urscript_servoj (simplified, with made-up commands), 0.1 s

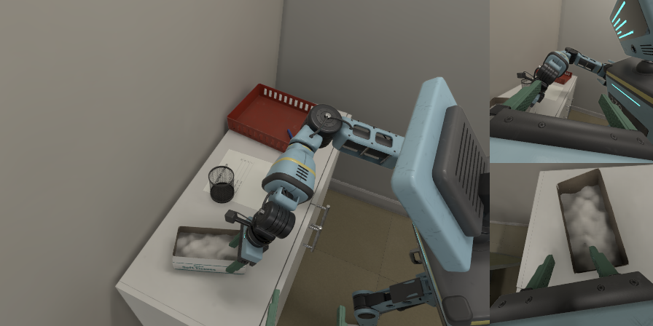R joints 132 19 -104 93 74 -69 83, 614 -49 100, 50 5 -86, -5 -100 -8, 67. L joints 82 36 -16 100 -48 81 -41, 461 152 329, -20 -98 -6, -98 20 -5, 110. Torso joints 400. Camera 581 369 978, 1 -65 -76, -100 -3 1
right: servoj([2.2976, 0.3392, -1.8184, 1.6178, 1.2927, -1.2086, 1.4400])
right: rq_move(100)
left: servoj([1.4394, 0.6269, -0.2875, 1.7422, -0.8397, 1.4081, -0.7192])
left: rq_move(0)
set_torso([0.400])

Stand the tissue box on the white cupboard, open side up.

right: servoj([2.3670, 0.3645, -1.8037, 1.6800, 1.3499, -1.2471, 1.4535])
right: rq_move(8)
left: servoj([1.4360, 0.6267, -0.2881, 1.7423, -0.8405, 1.4081, -0.7212])
set_torso([0.401])
